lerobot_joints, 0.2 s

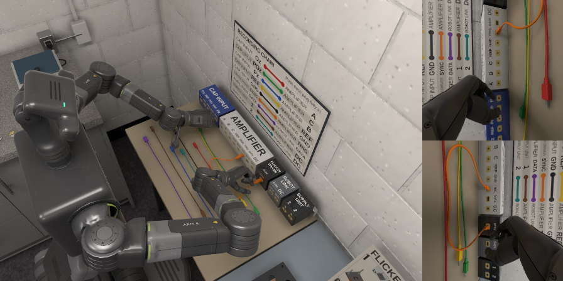R joints 79 22 -119 101 10 -78 61, 518 -107 75, 46 -55 -70, 81 58 8, 10, tips 14 29 124, 15 64 126, 6 44 74, -10 40 66, -21 39 59. L joints 57 50 -88 105 -2 -57 35, 536 254 74, 49 52 -70, -78 63 -8, 10, tips 15 -29 125, 15 -64 125, 6 -44 74, -10 -40 66, -21 -39 60. Torso joints 354. Base. Camera 80 -592 1209, 30 52 -80, 87 -49 0
{"right_j1.pos": 79.4, "right_j2.pos": 22.1, "right_j3.pos": -118.6, "right_j4.pos": 101.5, "right_j5.pos": 9.6, "right_j6.pos": -78.0, "right_j7.pos": 61.0, "right_grip.pos": 10, "right_thumb_x.pos": 14.5, "right_thumb_y.pos": 29.5, "right_thumb_z.pos": 123.8, "right_index_x.pos": 15.3, "right_index_y.pos": 64.2, "right_index_z.pos": 125.7, "right_middle_x.pos": 6.4, "right_middle_y.pos": 44.0, "right_middle_z.pos": 74.1, "right_ring_x.pos": -10.0, "right_ring_y.pos": 40.3, "right_ring_z.pos": 66.1, "right_little_x.pos": -21.0, "right_little_y.pos": 39.3, "right_little_z.pos": 59.4, "left_j1.pos": 56.5, "left_j2.pos": 50.1, "left_j3.pos": -87.7, "left_j4.pos": 104.9, "left_j5.pos": -1.8, "left_j6.pos": -57.0, "left_j7.pos": 35.1, "left_grip.pos": 11, "left_thumb_x.pos": 14.7, "left_thumb_y.pos": -28.8, "left_thumb_z.pos": 124.6, "left_index_x.pos": 15.1, "left_index_y.pos": -64.5, "left_index_z.pos": 125.1, "left_middle_x.pos": 6.3, "left_middle_y.pos": -43.7, "left_middle_z.pos": 74.3, "left_ring_x.pos": -9.6, "left_ring_y.pos": -40.1, "left_ring_z.pos": 66.3, "left_little_x.pos": -21.5, "left_little_y.pos": -39.1, "left_little_z.pos": 59.6, "t1.pos": 353.9, "forward.pos": 0.0, "left.pos": 0.0, "turn_left.pos": 0.0}

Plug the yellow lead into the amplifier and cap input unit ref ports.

{"right_j1.pos": 77.4, "right_j2.pos": 19.2, "right_j3.pos": -115.7, "right_j4.pos": 99.7, "right_j5.pos": 14.5, "right_j6.pos": -87.3, "right_j7.pos": 63.7, "right_grip.pos": 10, "right_thumb_x.pos": 14.6, "right_thumb_y.pos": 28.9, "right_thumb_z.pos": 123.9, "right_index_x.pos": 15.2, "right_index_y.pos": 64.1, "right_index_z.pos": 125.7, "right_middle_x.pos": 6.4, "right_middle_y.pos": 44.0, "right_middle_z.pos": 74.2, "right_ring_x.pos": -10.0, "right_ring_y.pos": 40.3, "right_ring_z.pos": 66.1, "right_little_x.pos": -21.5, "right_little_y.pos": 39.2, "right_little_z.pos": 58.8, "left_j1.pos": 55.2, "left_j2.pos": 52.1, "left_j3.pos": -86.1, "left_j4.pos": 104.9, "left_j5.pos": -1.4, "left_j6.pos": -63.1, "left_j7.pos": 38.9, "left_grip.pos": 10, "left_thumb_x.pos": 14.8, "left_thumb_y.pos": -28.8, "left_thumb_z.pos": 124.6, "left_index_x.pos": 14.9, "left_index_y.pos": -64.2, "left_index_z.pos": 125.0, "left_middle_x.pos": 6.3, "left_middle_y.pos": -43.8, "left_middle_z.pos": 74.5, "left_ring_x.pos": -9.6, "left_ring_y.pos": -40.1, "left_ring_z.pos": 66.5, "left_little_x.pos": -21.2, "left_little_y.pos": -39.2, "left_little_z.pos": 59.4, "t1.pos": 354.0, "forward.pos": 0.0, "left.pos": 0.0, "turn_left.pos": 0.0}
